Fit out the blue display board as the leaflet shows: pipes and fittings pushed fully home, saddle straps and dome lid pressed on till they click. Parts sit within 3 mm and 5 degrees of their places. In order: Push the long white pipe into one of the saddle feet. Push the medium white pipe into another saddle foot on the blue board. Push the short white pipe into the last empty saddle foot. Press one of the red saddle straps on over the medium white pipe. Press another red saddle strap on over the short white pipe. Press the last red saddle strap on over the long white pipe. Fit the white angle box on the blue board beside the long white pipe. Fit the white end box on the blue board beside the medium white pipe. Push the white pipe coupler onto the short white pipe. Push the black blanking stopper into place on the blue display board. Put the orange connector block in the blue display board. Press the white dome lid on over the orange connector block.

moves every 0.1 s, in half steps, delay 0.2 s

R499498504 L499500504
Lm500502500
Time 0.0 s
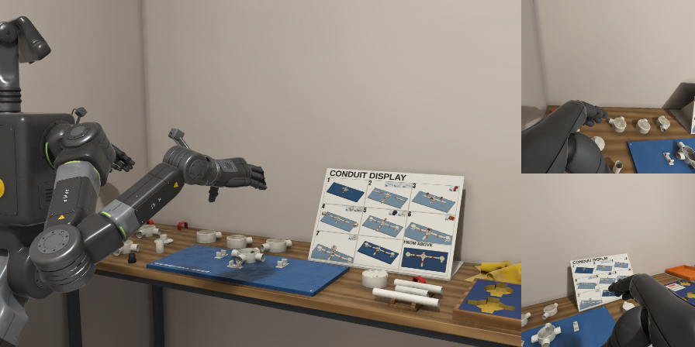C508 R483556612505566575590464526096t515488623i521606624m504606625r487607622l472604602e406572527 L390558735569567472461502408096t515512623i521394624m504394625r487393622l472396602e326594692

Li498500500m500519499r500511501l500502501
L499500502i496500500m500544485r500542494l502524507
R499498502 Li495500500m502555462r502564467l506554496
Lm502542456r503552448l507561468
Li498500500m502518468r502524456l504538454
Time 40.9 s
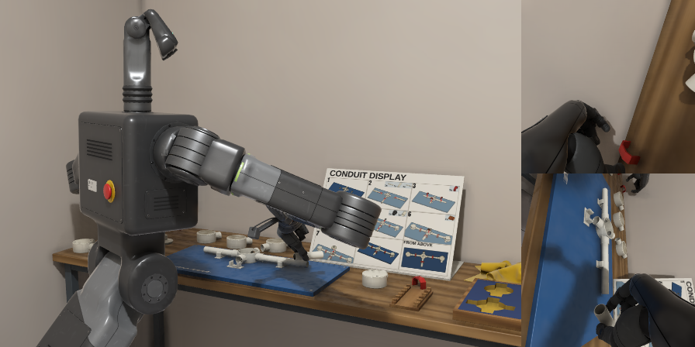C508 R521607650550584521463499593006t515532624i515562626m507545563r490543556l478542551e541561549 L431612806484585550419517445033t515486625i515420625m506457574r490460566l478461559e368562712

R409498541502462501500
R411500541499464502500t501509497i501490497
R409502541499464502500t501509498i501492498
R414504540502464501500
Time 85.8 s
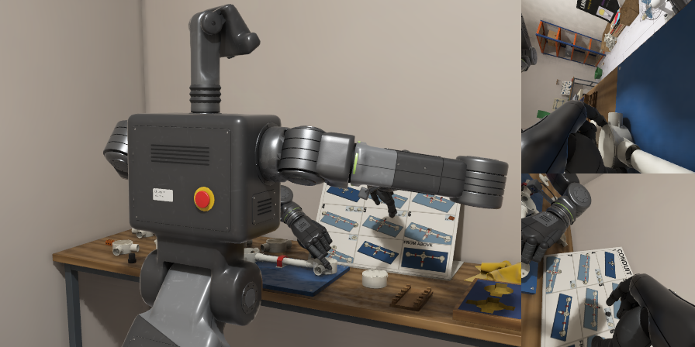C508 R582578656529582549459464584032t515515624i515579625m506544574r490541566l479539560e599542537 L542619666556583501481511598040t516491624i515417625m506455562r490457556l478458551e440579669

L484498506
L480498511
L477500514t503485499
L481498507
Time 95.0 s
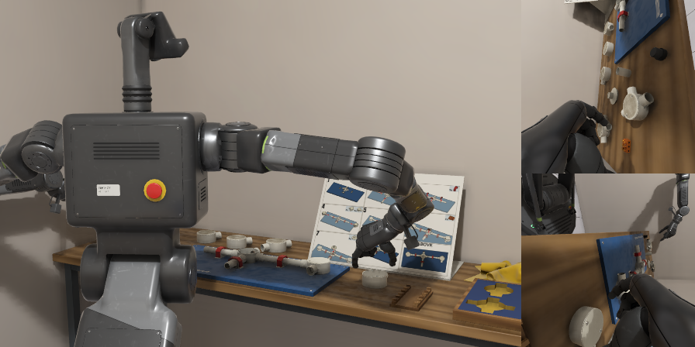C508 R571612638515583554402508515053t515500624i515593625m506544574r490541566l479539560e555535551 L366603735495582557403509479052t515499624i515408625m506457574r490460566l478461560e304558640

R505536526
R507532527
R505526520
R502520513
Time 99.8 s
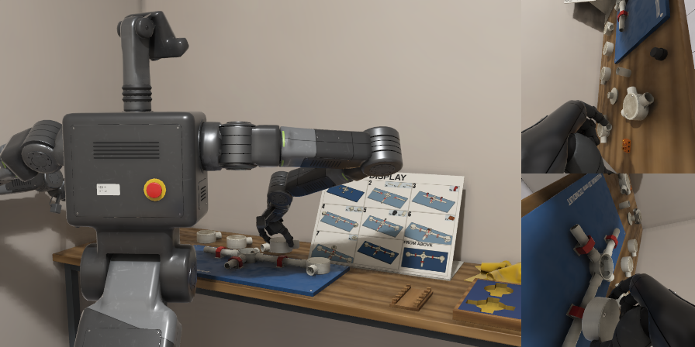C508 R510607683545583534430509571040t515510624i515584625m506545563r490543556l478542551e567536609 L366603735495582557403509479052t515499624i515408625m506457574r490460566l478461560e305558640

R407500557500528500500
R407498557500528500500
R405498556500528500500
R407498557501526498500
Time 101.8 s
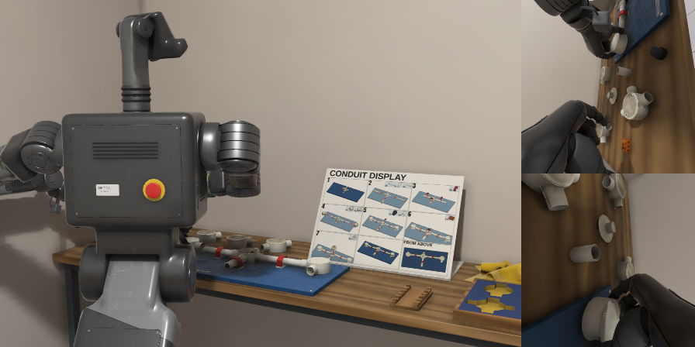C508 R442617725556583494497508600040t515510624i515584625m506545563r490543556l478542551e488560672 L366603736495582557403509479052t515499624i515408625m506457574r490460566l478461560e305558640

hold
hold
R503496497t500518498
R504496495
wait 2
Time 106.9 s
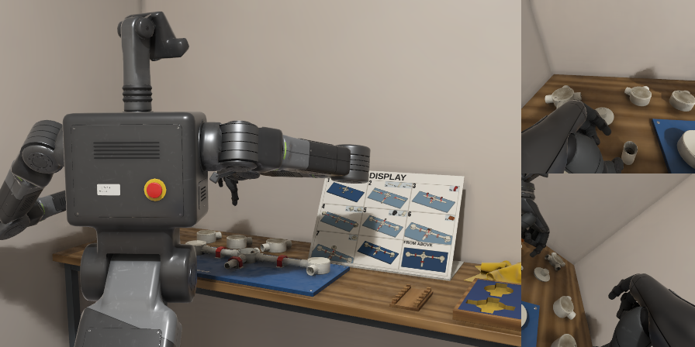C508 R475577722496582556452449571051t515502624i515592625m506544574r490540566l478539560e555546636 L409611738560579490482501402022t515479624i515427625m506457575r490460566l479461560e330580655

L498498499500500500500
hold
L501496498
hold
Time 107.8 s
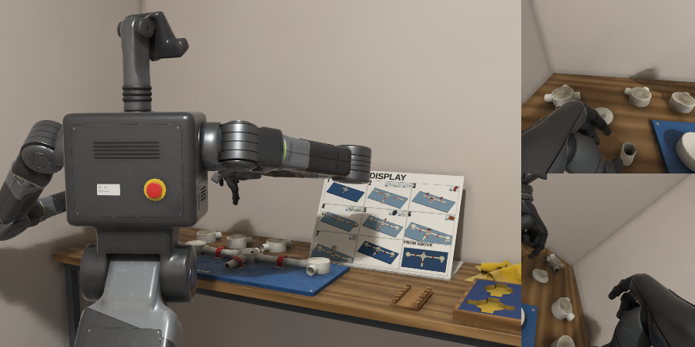C508 R475577723495582557453448571051t515502624i515592625m506544574r490540566l478539560e556546635 L409611738561578490483501402022t515479624i515427625m506457575r490460566l479461560e330581655

hold
L507508498
L514518496
L523526494
L527532493
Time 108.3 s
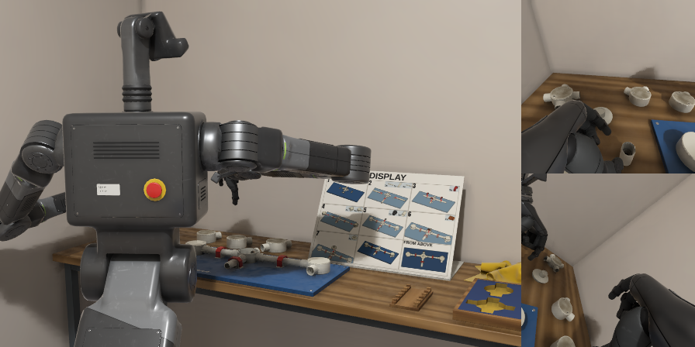C508 R475577723495582557453448571051t515502624i515592625m506544574r490540566l478539560e556546635 L411613738561578490482501402022t515479624i515427625m506457575r490460566l479461560e331582655

L527532493
L523526494
L516518496
L509512496
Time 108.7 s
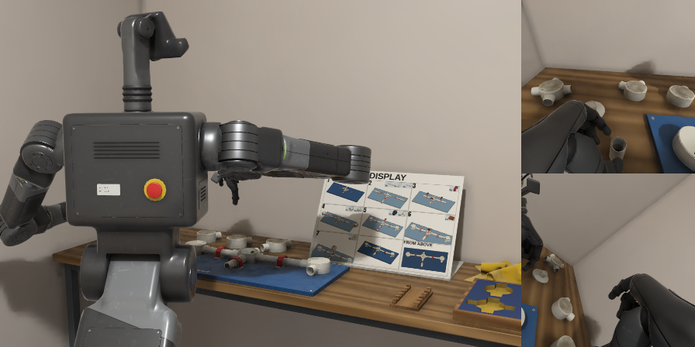C508 R475577723495582557453448571051t515502624i515592625m506544574r490540566l478539560e556546635 L417619737561578490482501402022t515479624i515427625m506457575r490460566l479461560e336585654

hold
L501500498
hold
Lt500495500i500505500
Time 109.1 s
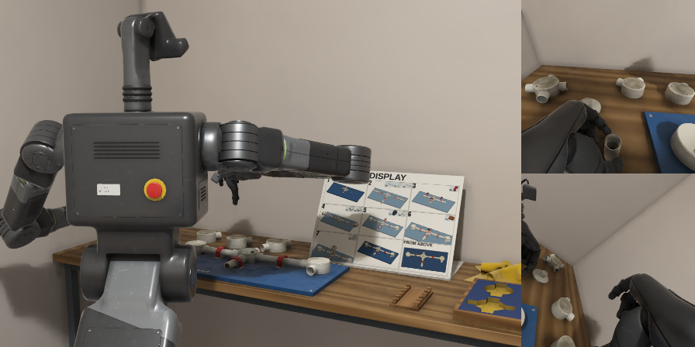C508 R475577723495582557453448571051t515502624i515592625m506544574r490540566l478539560e556546635 L418621737561578490483501402022t515479624i515427625m506457575r490460566l479461560e337586654

hold
Li500505500
Lt500496500i500505500
Lt500496500i500505500
Li500505500
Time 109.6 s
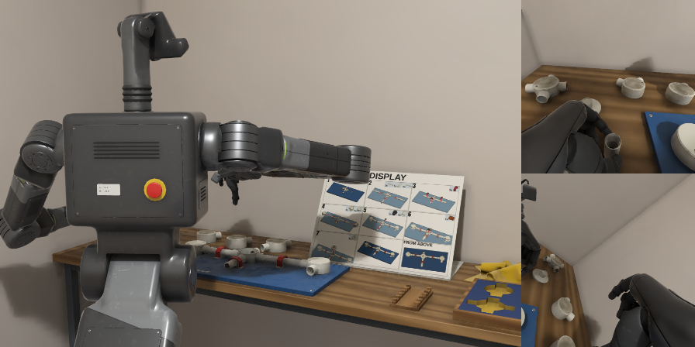C508 R475577723495582557453448571051t515502624i515592625m506544574r490540566l478539560e556546635 L418621737561578490483501402014t515474624i515433626m506457575r490460566l479461560e337586654

Lt500499500
Lt500496499i500505499m500500499r500500499
Lt500490497i501510497m500500497r500500497l500500497
Lt501485496i502514495
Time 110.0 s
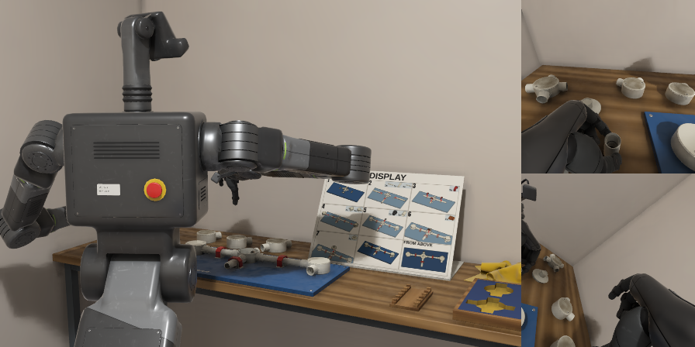C508 R475577723495582557453448571051t515502624i515592625m506544574r490540566l478539560e556546635 L418621737561578490483501402011t515472625i515435626m506457575r490460566l479461560e337586654

Lm500500497r500500497
Lt501485496i502514496m500500497r500500497l501500498
Lm500500497r500500497l501499498
Lm500500497r500500497l501499498
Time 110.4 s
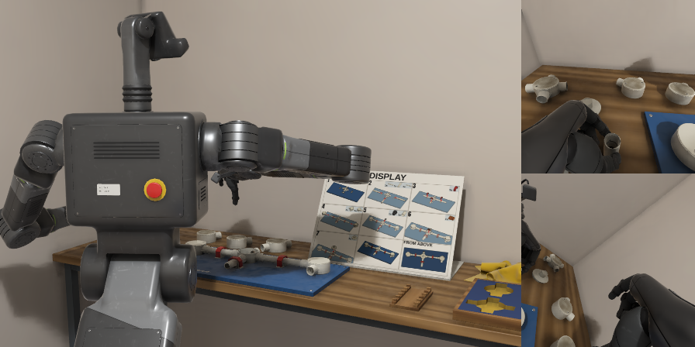C508 R475577723495582557453448571051t515502624i515592625m506544574r490540566l478539560e556546635 L418621737561578490483501402009t515471624i515437625m506457571r490460563l479460557e337586654

L501496498m500500497r500500497l500500498
L501494498
L501486498t502486496m500500497r500499497l500500498
L499478498
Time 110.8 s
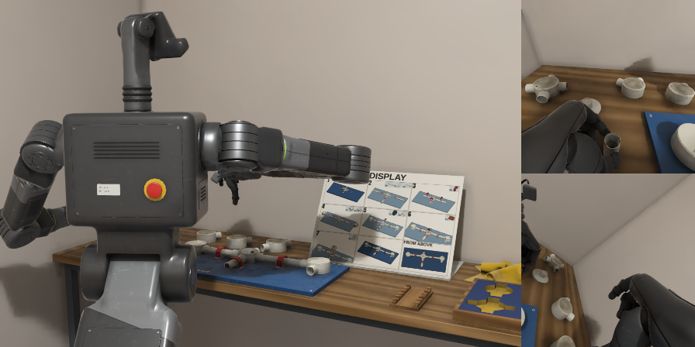C508 R475577723495582557453448571051t515502624i515592625m506544574r490540566l478539560e556546635 L418621737561578490483501402009t515471624i515437626m507457567r490460560l479460554e337586654

L499468498m500500497l500499498
L502458494504502501500
L508456488508506502500m500499498r499499499l500499499
L514462479511510505500
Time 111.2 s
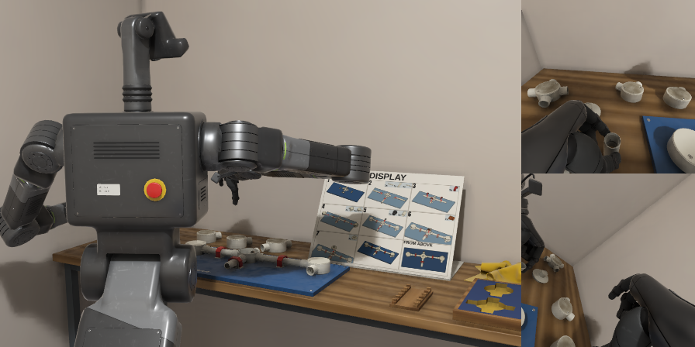C508 R475577723495582557453448571051t515502624i515592625m506544574r490540566l478539560e556546635 L418615736561579491482502402009t515471624i515437626m507457564r490459557l478459552e336584655

L519472470517516507500
L526480462523520509500r500498499
L529488456526522512500
L530492454526524512500
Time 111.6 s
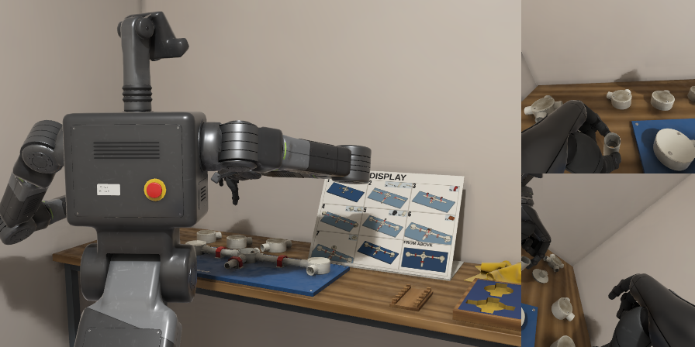C508 R475577723495582557453448571051t515502624i515592625m506544574r490540566l478539560e556546635 L421609732557582493473511404010t515471624i515437626m507456563r490458557l478459551e334583655

L529494456526524510500
L530496454526524510500
L530496454526522510500
L532496455526522510500
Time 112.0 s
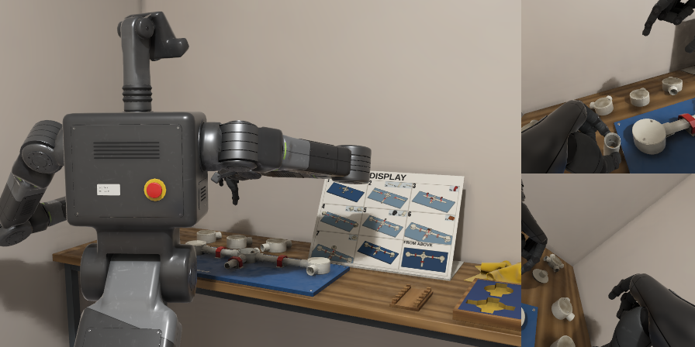C508 R475577723495582557453448571051t515502624i515592625m506544574r490540566l478539560e556546635 L428608721548588502453528416010t515471624i515437626m507456563r490457556l478458551e332584652

L532498455526524510500
L530498452526524512500
L528498454526522512500
L530498454526524510500
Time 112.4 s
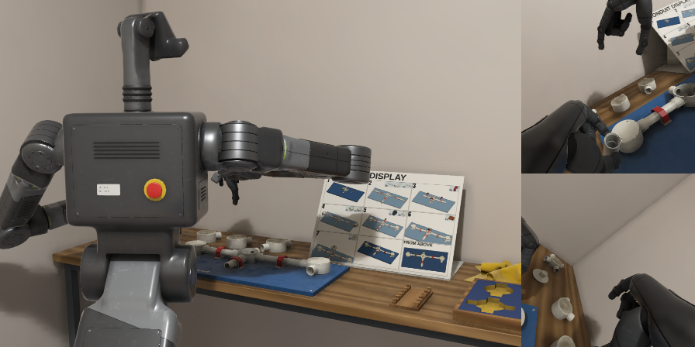C508 R475577723495582557453448571051t515502624i515592625m506544574r490540566l478539560e556546635 L435608712542590513437539433010t515471624i515437626m507456563r490457556l478458551e332586651

L530498454526524510500
L530498454528524512500
L530498454526524512500
L529498456526522510500e505500505
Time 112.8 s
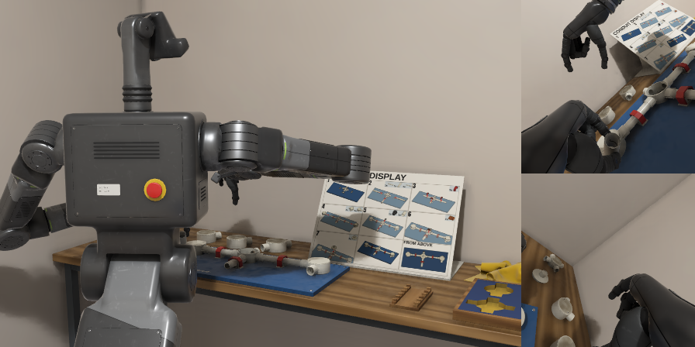C508 R475577723495582557453448571051t515502624i515592625m506544574r490540566l478539560e556546635 L441608704538590523425544451010t515471624i515437626m507456563r490457556l478458551e333586650

L527500456526522510500
L528500454526524512500
L528500454526524512500
L530498454526524510500
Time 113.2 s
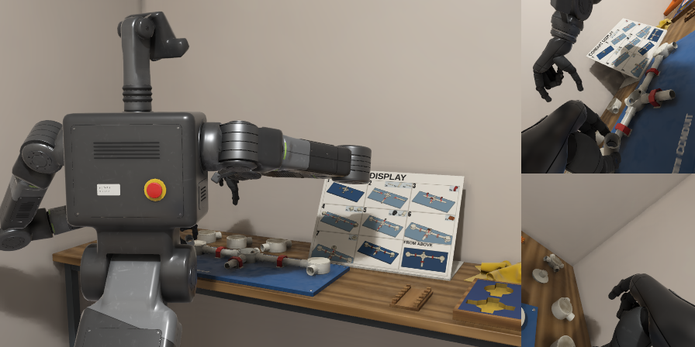C508 R475577723495582557453448571051t515502624i515592625m506544574r490540566l478539560e556546635 L448608693535586536413545478010t515471624i515437626m507456563r490457556l478458551e335587651

L530498454526524510500
L527500456526522512500
L527502456526522512500
L528500454526524510500
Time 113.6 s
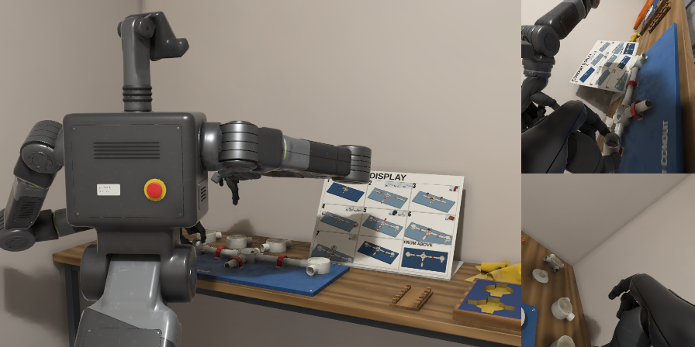C508 R475577723495582557453448571051t515502624i515592625m506544574r490540566l478539560e556546635 L454608684536581547408539502010t515471624i515437626m507456563r490457556l478458551e338588653

L528500454526524510500
L527502456526524512500
L525506455526524512500
L525508457526522512500
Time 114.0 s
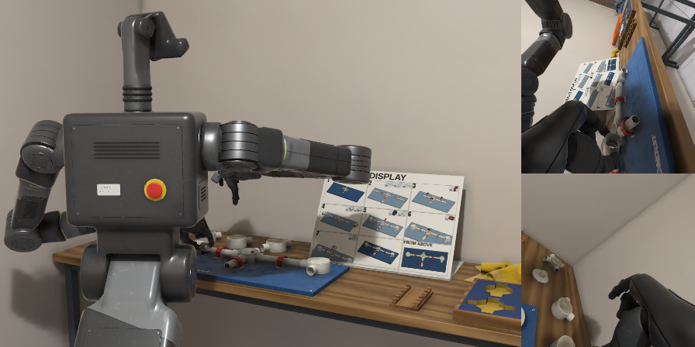C508 R475577723495582557453448571051t515502624i515592625m506544574r490540566l478539560e556546635 L461608674538574556408529526010t515471624i515437626m507456563r490457556l478458551e343589656

L524510461526522510500
L523514463523520509500
L520522473519518507500
L517528484513514506500
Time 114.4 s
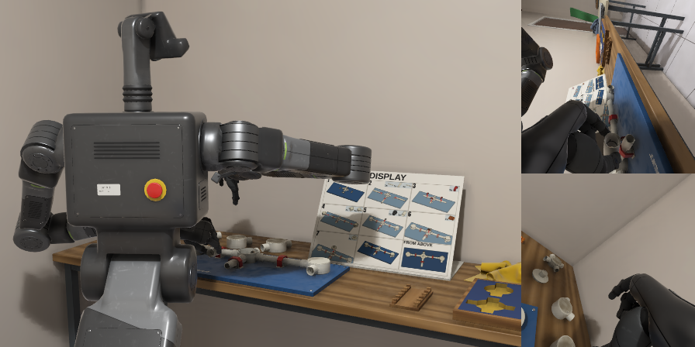C508 R475577723495582557453448571051t515502624i515592625m506544574r490540566l478539560e556546635 L467611666543565563412515545010t515471624i515437626m507456563r490457556l478458551e349590658

L512530493509508505500
L508528502
L503524505
L501518504
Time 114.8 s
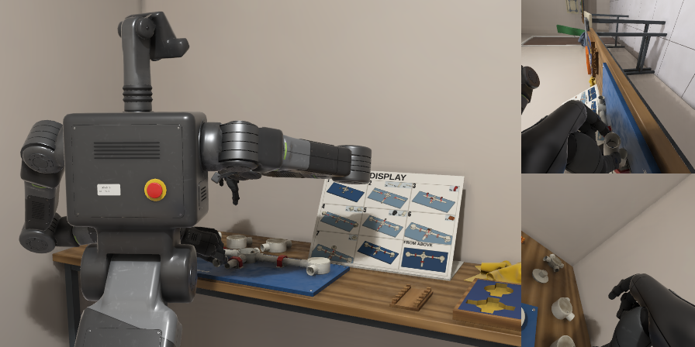C508 R475577723495582557453448571051t515502624i515592625m506544574r490540566l478539560e556546635 L470616664545562564415508552010t515471624i515437626m507456563r490457556l478458551e351591658

L499510502
hold
hold
hold
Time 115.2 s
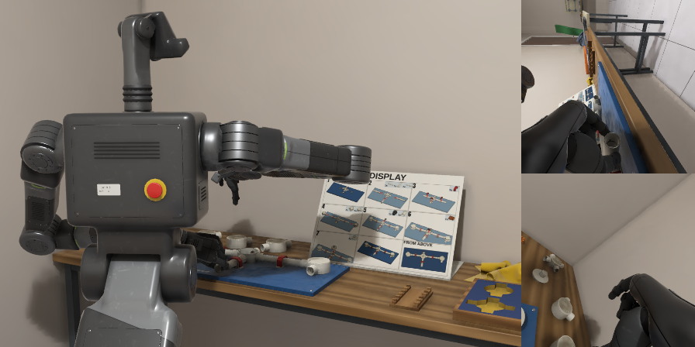C508 R475577723495582557453448571051t515502624i515592625m506544574r490540566l478539560e556546635 L470620665545562564415508552010t515471624i515437626m507456563r490457556l478458551e352592657

hold
hold
L499496498
hold
L498496499
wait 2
L498500499502502501500
L499502502
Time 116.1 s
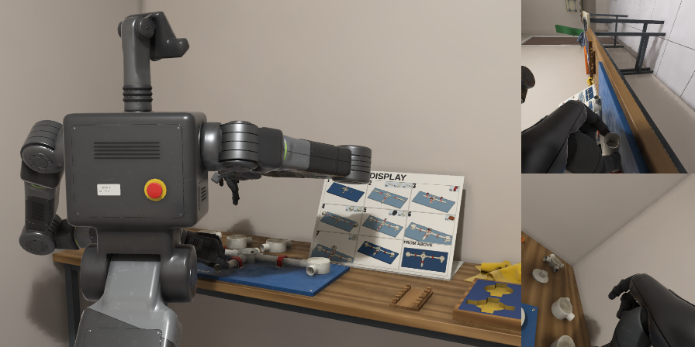C508 R475577723495582557453448571051t515502624i515592625m506544574r490540566l478539560e556546635 L470619665545562564415508552010t515471624i515437626m507456563r490457556l478458551e352592657

L499506504499502502500
L501506504499504502500
L502502507
L504500509
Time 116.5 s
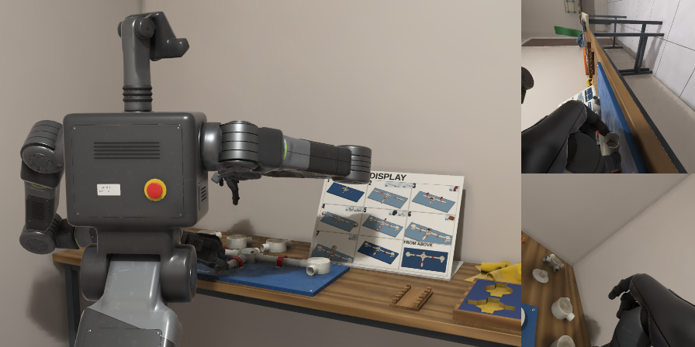C508 R475577722495582557453448571051t515502624i515592625m506544574r490540566l478539560e556546635 L470621665545562564415507553010t515471624i515437626m507456563r490457556l478458551e352590659

L505498510
L507498512
L508498517
L510498517
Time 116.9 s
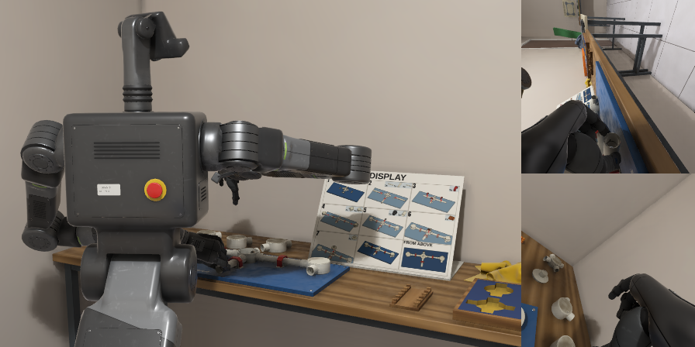C508 R475577723495582557453448571051t515502624i515592625m506544574r490540566l478539560e556546635 L472621668546562563416507554010t515471624i515437626m507456563r490457556l478458551e353589660

L508498515
L503498511
hold
L499496502
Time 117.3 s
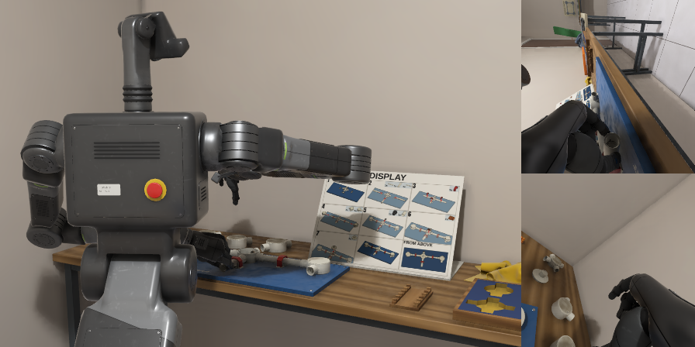C508 R475577723495582557453448571051t515502624i515592625m506544574r490540566l478539560e556546635 L474621671546562563416507554010t515471624i515437626m507456563r490457556l478458551e355588662

hold
hold
Lt500490498i502511497
L500498500t500497499i501504499
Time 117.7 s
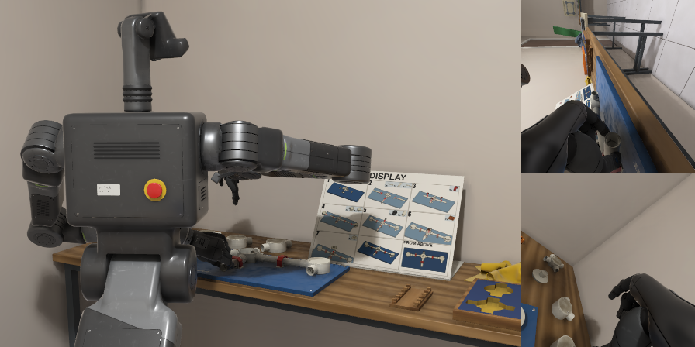C508 R475577722495582557453448571051t515502624i515592625m506544574r490540566l478539560e556546635 L474621671546562563416507554010t516471624i515437626m507456563r490457556l478458551e355588663

Lt500501500i500499500
L498496499t500501500
Lt500501500i500498500
Lt500502500i500498500
L498492499t500506500i500493500m500500502r500501501l500501501
L499484498t499506500m500501506r500500503l500501504
L498474499t499504500m500502507r500502506l500501503
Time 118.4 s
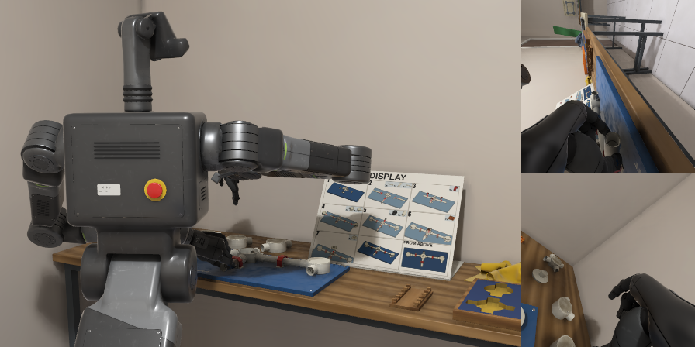C508 R475577723495582557453448571051t515502624i515592625m506544574r490540566l478539560e556546635 L474621671546562564416507554013t516473624i515434626m507456563r490457556l478458551e355588663

L495464503t499496500i500504500m499500509r500502509l501502507
L489460516498494501500t500494499i500507499
L481460530493488502500t500497500i500503500m500499504
L468464547491482504500t500497500i500504499m500500501
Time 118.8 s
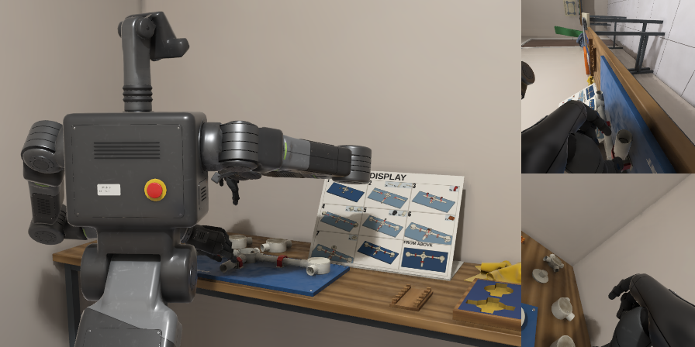C508 R475577723495582557453448571051t515502624i515592625m506544574r490540566l478539560e556546635 L474615671546562564416507554020t515478624i515429626m506457570r490459562l478460555e355586665

L459472565489476503500t500493499i501507498m500500498r500500498l500499499
L453478578484472504500t499500500i500502500m500500501r500501500l500499500
L449484583484468506500i500498501m500500501
L446484587484468506500t500503501i499496501r500500501l500500501
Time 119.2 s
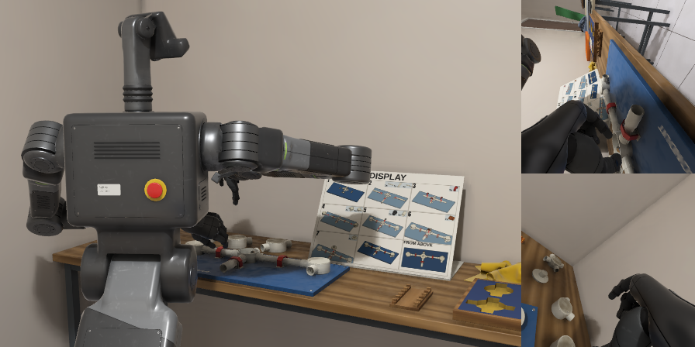C508 R475577723495582557453448571051t515502624i515592625m506544574r490540566l478539560e556546635 L467608682536567565409508542011t515472624i516435625m506457573r490459566l479461559e352581668

L446484588484468506500e477466516
L446484587484468504500e482464518
L446484588484466506500e487468515
L446484588484468506500e492470514
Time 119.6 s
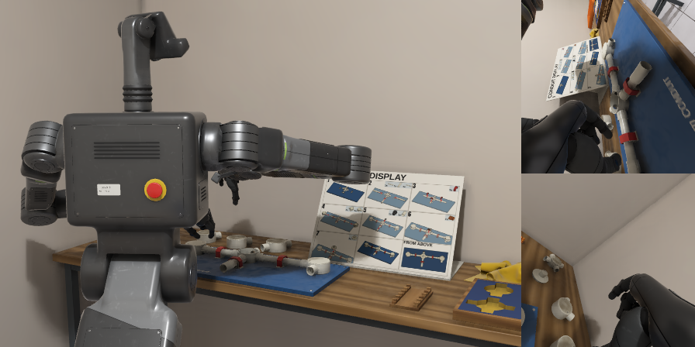C508 R475577723495582557453448571051t515502624i515592625m506544574r490540566l478539560e556546635 L456605701518577561402508518013t515473624i515434625m506457574r490460566l478461559e346575671

Rt500503500i500496500 L448484587484468506500
R492502498497500503500t500509500i500491500 L449484585484468506500
R485506496495500505500t500513500i500487500 L448482587484468504500
R473512492491502510500t500512500i500487500 L446484588484468504500
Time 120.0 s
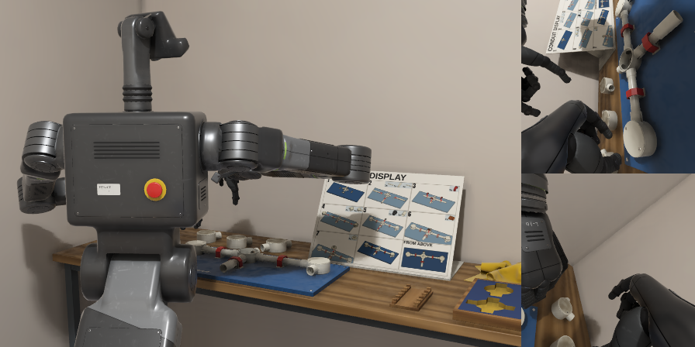C508 R475577723495582557453448571050t515502624i515592625m506544574r490540566l478539560e556546635 L443603720500585553400505492013t515473625i515434625m506456574r490460566l478461560e344568674

R461518491487506515500t500511500i500489500 L446484587484468506500
R449526488484508518500t500502500i500497500 L447484585484468506500
R442532485479508521500t501507499i501492499m500500498r500500498l501500498 L443486584484468504500
R437534486478508525500t500501500i500498500m500500501r500500501l501500500e466530532 L436494571485470500500
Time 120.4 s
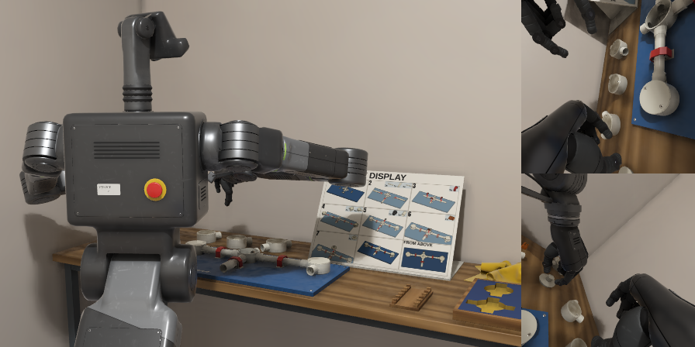C508 R469581721489585551458449575029t515516624i515576625m506544574r490540566l478539560e553549638 L431600739485591540405498468013t515473625i515434625m506456574r490460566l478461560e346562678

R435534486478508525500t500503500m500500501r500500501 L425498558487472496500
R434536483476508524500t500504500i500496500m500500501r500500501 L413508542488474490500
R434536483476508524500t500501500i500501500 L405514527489474487500
R432536485478508525500i500501500 L399520517488474484500e450502477
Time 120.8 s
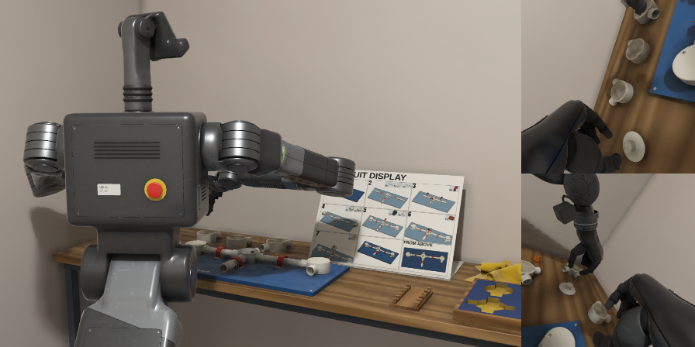C508 R454590718475590536473457586023t515520624i515572625m506543574r490540566l479539559e544559646 L415599756478595522416493446013t515473625i515434625m506456574r490460566l478461560e347558681

R434536485478508525500 L399522513488474482500
R438536484478508525500 L401522511490476483500
R438538484478510525500e454542508 L401522511490476483500
R436538484478510525500 L414518509490478485500
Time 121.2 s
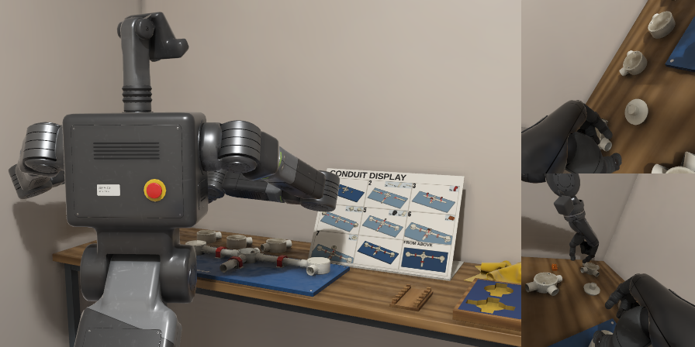C508 R440597715461589524484468593022t515521624i515573625m506543574r490540566l479539559e536566649 L396604760486598511426497433013t515473625i515434625m506456574r490460566l478461560e339558677

R438538484478508525500 L429514507493482488500
R440540485478508525500 L451510505496488493500
R444538486478508525500 L470504502497492495500
R452532486481506522500e462532495 L490502499
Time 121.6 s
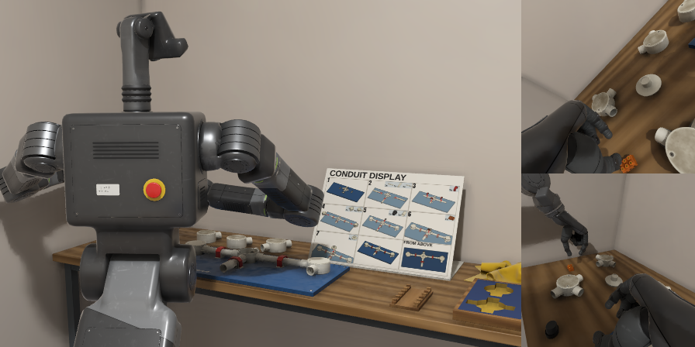C508 R424607711444582511497485599022t515521624i515573625m506543574r490540566l479539559e523579650 L375609762497600502439500421013t515473625i515434625m506456574r490460566l478461560e331560671

R460526488485506516500e468524495
R471518492490504512500e474518495
R483510493493502509500
R495504496497502503500
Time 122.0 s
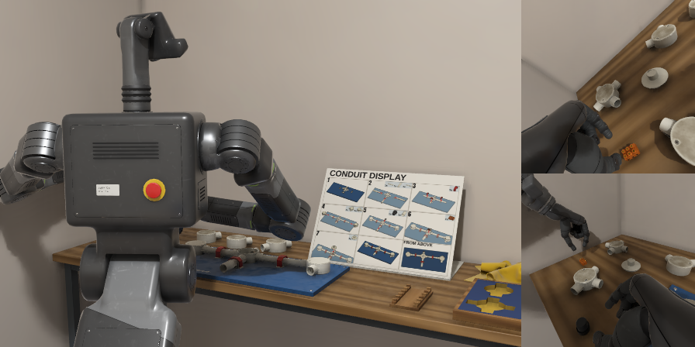C508 R414614709433574504503497600022t515521624i515573625m506543574r490540566l479539559e517584649 L373610762499600501441500419013t515473625i515434625m506456574r490460566l478461560e331560671

hold
hold
hold
hold
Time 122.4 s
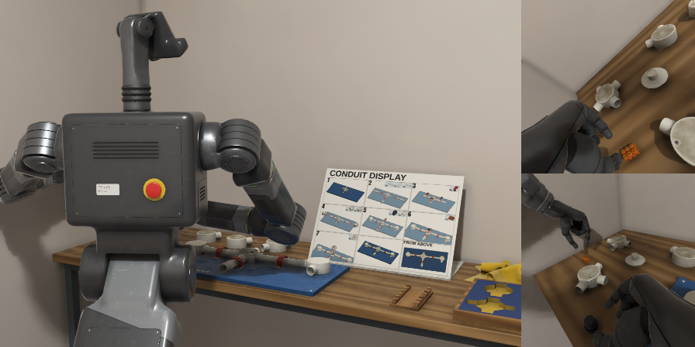C508 R411615708431572503504500600022t515521624i515573625m506543574r490540566l479539559e515586648 L373610762499600501441500419013t515473625i515434625m506456574r490460566l478461560e331560671

hold
R503496497 L503496497
R505496497
L503496497
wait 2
R492506500
